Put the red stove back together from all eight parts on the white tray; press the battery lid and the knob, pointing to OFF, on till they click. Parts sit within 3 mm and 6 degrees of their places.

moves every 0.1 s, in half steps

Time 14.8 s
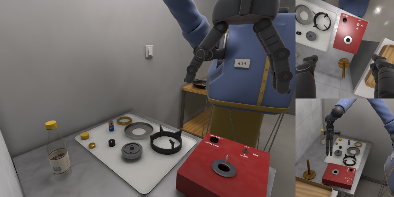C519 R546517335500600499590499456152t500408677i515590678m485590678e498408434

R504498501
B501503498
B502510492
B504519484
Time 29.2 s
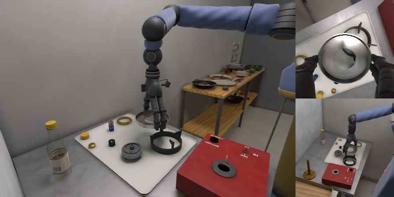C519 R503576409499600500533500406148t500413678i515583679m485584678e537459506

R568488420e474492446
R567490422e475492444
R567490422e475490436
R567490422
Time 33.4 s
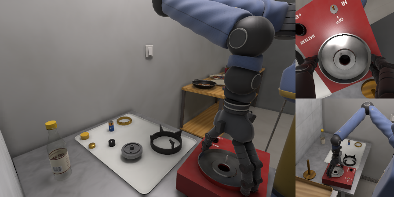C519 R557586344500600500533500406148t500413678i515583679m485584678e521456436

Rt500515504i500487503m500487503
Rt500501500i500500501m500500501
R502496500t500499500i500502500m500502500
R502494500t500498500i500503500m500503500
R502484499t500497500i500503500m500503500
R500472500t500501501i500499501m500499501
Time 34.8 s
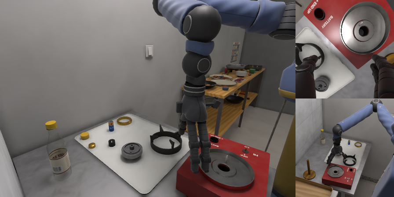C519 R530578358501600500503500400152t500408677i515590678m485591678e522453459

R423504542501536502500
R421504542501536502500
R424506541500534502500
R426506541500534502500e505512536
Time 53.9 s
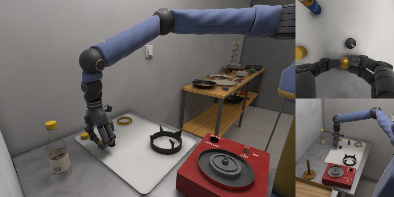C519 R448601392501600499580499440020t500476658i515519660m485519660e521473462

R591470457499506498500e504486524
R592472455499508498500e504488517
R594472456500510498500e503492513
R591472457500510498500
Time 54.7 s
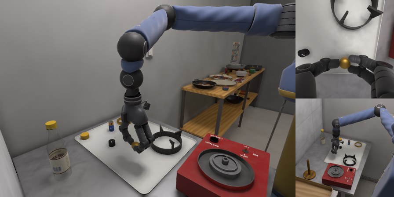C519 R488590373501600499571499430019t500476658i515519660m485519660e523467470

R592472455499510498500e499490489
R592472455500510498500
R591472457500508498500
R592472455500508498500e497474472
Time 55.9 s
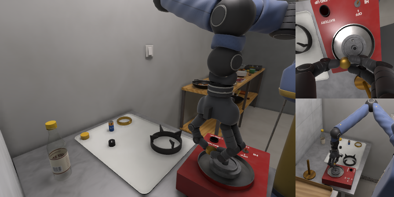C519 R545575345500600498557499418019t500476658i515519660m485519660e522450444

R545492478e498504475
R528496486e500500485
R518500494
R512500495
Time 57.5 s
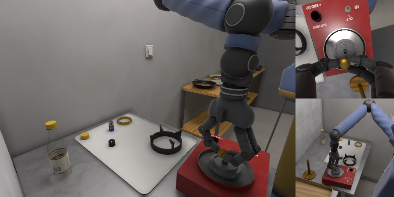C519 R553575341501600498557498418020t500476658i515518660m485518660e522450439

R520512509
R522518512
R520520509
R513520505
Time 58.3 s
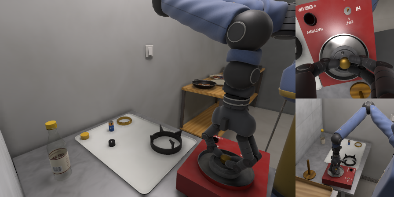C519 R557582344501600499557498418019t500476658i515518660m485518660e521456438

hold
hold
R502498500t500502499i500498499m500498499
Rt500500501i500499500m500499500
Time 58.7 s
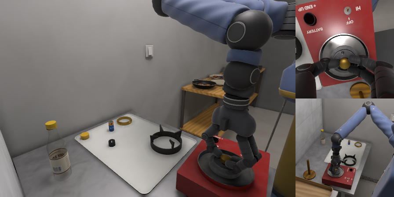C519 R557583344501600498557498418019t500476658i515518660m485518660e521456438

R502496499t500498500i500501500m500501500
R502492499t500497500i500503500m500503500
R502482500t500496500i500504500m500504500
R502468500t500495501i500508500m500508500
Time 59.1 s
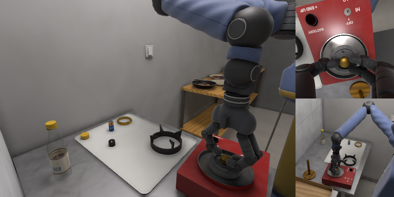C519 R557580344501600498557498418026t500472658i515521660m485521660e521455439

R502450500t500498500e505468514
R496440507t500501500i500504500m500504500e507460522
R476444531500504500500t500493500i500510500m500510500e507470555
R454458559500506500500t500490507i500517513m500517513e508486584
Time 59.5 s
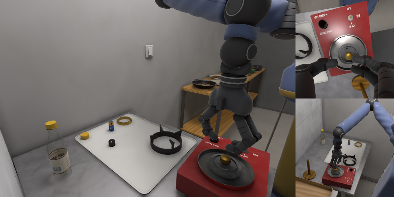C519 R553569349501600498555498417039t500468659i515530660m485530661e523447445

R442480574500508500500t500479517i500522518m500523517e508500597
R437500577502512500500t500475516i500527515m500527515e508508597
R437510577502514500500t500475510m500518506e510518591
R439514577502516500500i500515502m500515502e512522590
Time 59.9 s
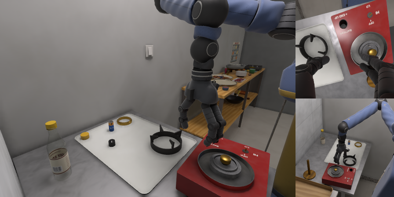C519 R538569367501600498547498412096t500440677i515558678m485558678e525448467

R439518577502518500500e515522588
R439520577501520502500t500496499e517524581
R439518577501520502500t500498500e519524579
R437518579501520502500e522522578
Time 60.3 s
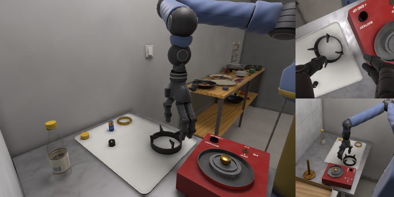C519 R524574384501600498533498406108t500434676i515564678m485565678e529453485

R437520579502518500500e522524569
R437520577502518500500e522524567
R440518576501520502500e523526564
R439518577501520502500e523520555
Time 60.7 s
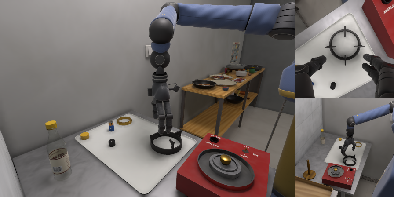C519 R509579402501600499519498402108t500434676i515564678m485565678e534458500

R437520579501518502500e524518553
R437518577501518502500e521522547
R439518577501520502500e520522542
R439518577502520500500e518518535
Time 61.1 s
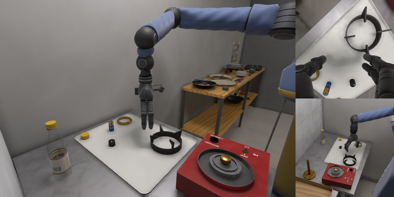C519 R495584420501600499504499400108t500434676i515564678m485565678e539462511

R437518577502518500500e515516529
R437518577501518502500e515516529
R437518577501518502500e514516526
R437518577501518502500e510516519
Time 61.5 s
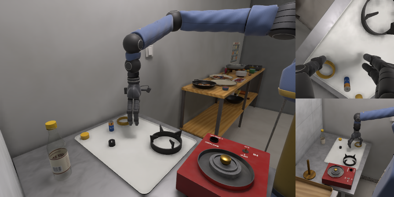C519 R480589438501600499490499400108t500434676i515564678m485565678e543465518

R438518575501516502500e506514510
R440520576501512502500e503510505
R448518567501508502500
R458516551
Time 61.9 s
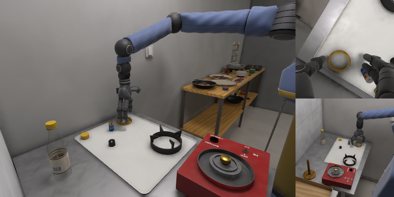C519 R467594454500600499482499402108t500434676i515564678m485565678e544467520

R470514536
R482508522
R493504511
R499504504
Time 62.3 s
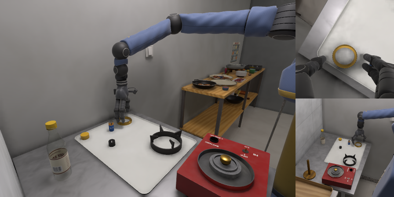C519 R463597458500600500482500402108t500434676i515564678m485565678e544469519

hold
R502498500500502500500
hold
R502496499
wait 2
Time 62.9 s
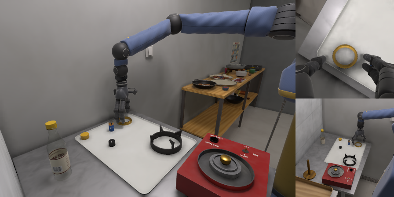C519 R463597458500600500481500402108t500434676i515564678m485565678e543469519

hold
hold
hold
R504494499
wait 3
R500508500
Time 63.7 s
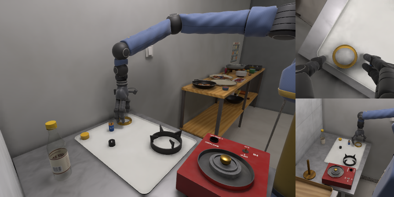C519 R463597458500600500481500402108t500434676i515564678m485565678e544469519

R500520500
R502524499498498501500
R502520499
R502514500500500500500e494518492
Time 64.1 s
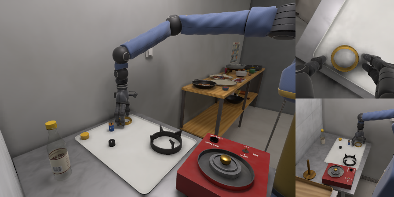C519 R463602458500600499482499402108t500434676i515564678m485565678e543471519

R502508499e495522495
R504504499e497512497
R502500500t500506500i500496500m500496500e497506497
Rt500507500m500495500
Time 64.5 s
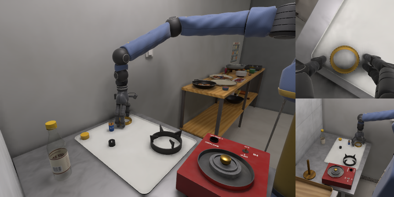C519 R463604458500600499482499402107t500434676i515564678m485565678e543473519

Ri500495500
Ri500495500m500494500
Rt500501500i500495500m500494500
Rt500501500i500495500
Rt500502500i500495500m500494500
Rt500503500i500495500m500494500
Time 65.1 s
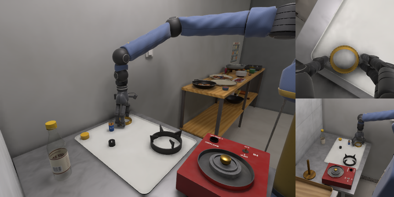C519 R463604458500600499482499402094t500440676i515557678m485557678e543473519

Rt500503500i500495500
Rt500503500i500495500m500494500
Rt500503500i500495500m500494500
Rt500504500i500495500
Rt500505500i500495500m500495500
Rt500501500i500495500m500499500
Ri500495500
Rt500504500i500498500m500497500
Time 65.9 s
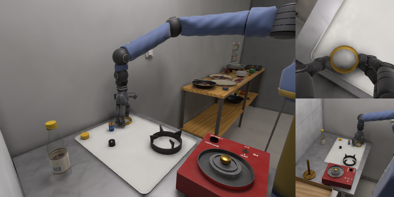C519 R463604458500600499482499402082t500446676i515550678m485551678e543473519

Rt500510500i500494500m500493500
Rt500516499i500490500m500488500
Rt500517498i500488499m500487499
Rt500517498i500487499m500486499
hold
Ri500486499
hold
R502496500
R504486499
R508472494
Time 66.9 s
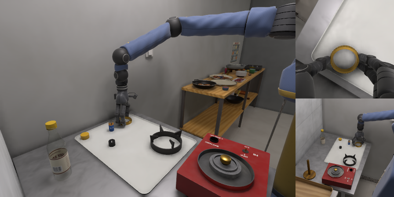C519 R463603458500600499482499402081t500447676i515550678m485550678e543473519

R523456475
R541450453
R556452434e499486498
R562460425e493486488
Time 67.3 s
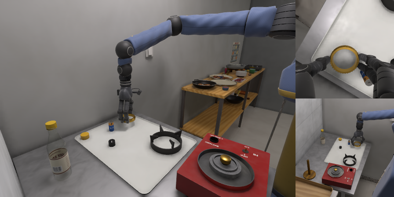C519 R470594449499600499482499402081t500447676i515550678m485550678e544470521

R568468420e488490481
R568472418e488496483
R568472418e486494480
R570474421e483488471
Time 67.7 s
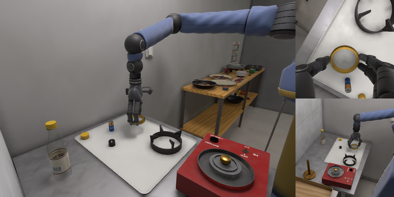C519 R485588431499600499482499402081t500447676i515550678m485550678e542468517

R570474419
R568472418
R568474418
R568476420e476486455
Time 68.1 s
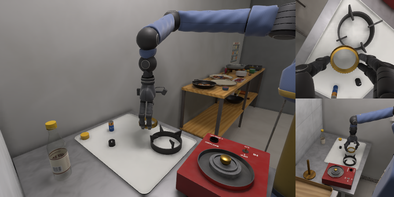C519 R500584413499600499482499402081t500447676i515550678m485550678e538466510

R568474420e475486450
R568472418500500500500e474486446
R568474418e474472438
R568474418e476456432
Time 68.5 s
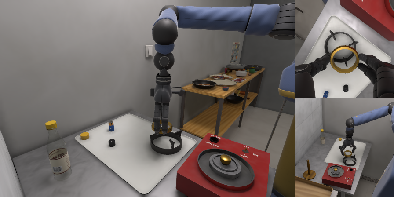C519 R515579395499600499481499402081t500447676i515550678m485550678e532460496

R568474420e477466428
R568474420e478478431
R568474420e479486427
R570474421e481490421
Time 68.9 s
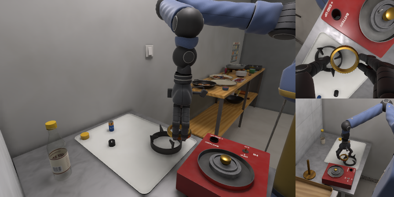C519 R528574379499600499482499402081t500447676i515550678m485550678e526453479

R568474418e486466416
R568476418e492452403
R568474418e493464403
R567480422e495480412
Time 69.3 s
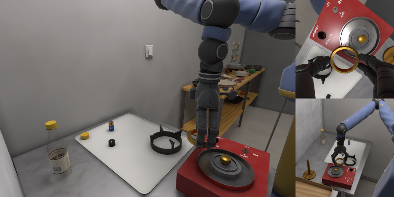C519 R545569358499600499482499402081t500447676i515550678m485550678e524445457

R561490431
R550496440
R535504459
R522510477
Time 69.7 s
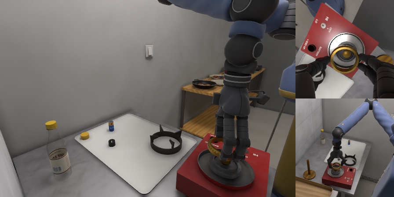C519 R556569345500600499482499402081t500447676i515550678m485550678e523444441

R511510490
R505506495
hold
hold
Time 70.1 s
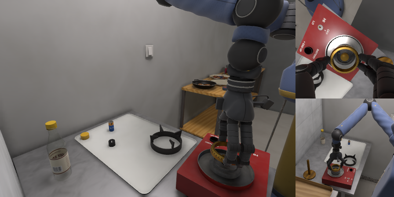C519 R557571344500600499482499402081t500447676i515550678m485550678e523446439

hold
R502508500
R502520500e497514497
R502526499e498512491
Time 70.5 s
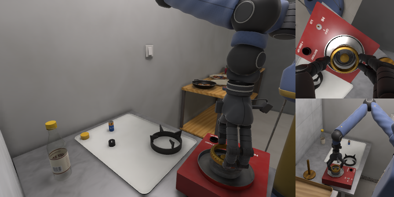C519 R557574344500600499482499402081t500447676i515550678m485550678e522447438

R502524499e497518495
R502520500
R502512500
R502510500
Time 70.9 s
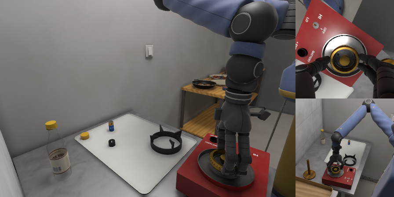C519 R557579344500600499482499402081t500447676i515550678m485550678e522450437

R502508499
hold
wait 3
Rt500515499i500488499m500487499
Rt500507500i500494500m500494500
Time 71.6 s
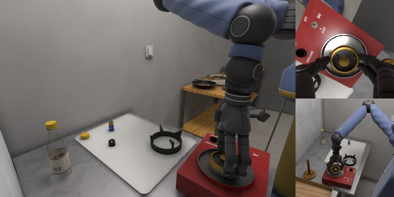C519 R557580344500600498482498402081t500447676i515550678m485550678e522451437

R504498501t500499500i500500501m500501500
R502496500t500499500i500502500m500502500
R502494500t500498500i500503500m500503500
R502484499t500497500i500504500m500504500
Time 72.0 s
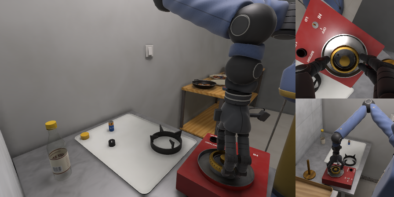C519 R557580344500600499482499402085t500445676i515552678m485552678e522451437

R502472500t500498500i500503500m500503500
R492458515t500490500i500511500m500510500
R481450532502502500500t500483500i500518500m500517500e506470549
R465464555502506500500t500479500i500523499m500524500e506478574
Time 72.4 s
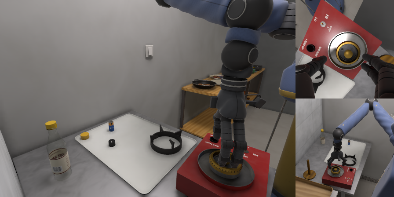C519 R553570349500600499481499402111t500432677i515566679m485565678e523446443

R454486575500510500500t500473499i500521500m500524500e507498595
R448504582500512500500t500483501i500517500m500520500
R446512581502512500500m500513500
R449518580502514500500t500496501i500508500e510522589
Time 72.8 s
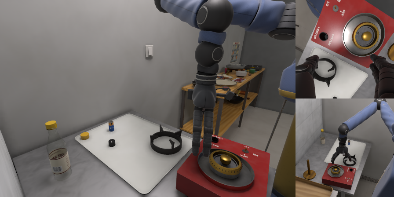C519 R541572367500600499472499404152t500411677i515586678m485590678e524447464

R449520580502514500500t500496499e514520592
R449520580502512500500t500498499e517522589
R449522580502512500500i500501500e519526581
R449524578501512502500e521526582
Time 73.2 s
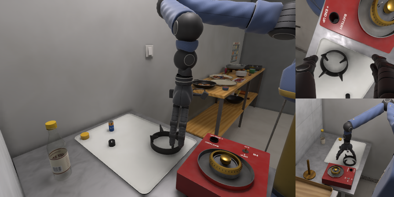C519 R529578385500600500462500407152t500409677i515591678m485591678e528452484

R452524575501512502500e521526571
R461522564500508500500e520524559
R469518550500504500500
R479514536
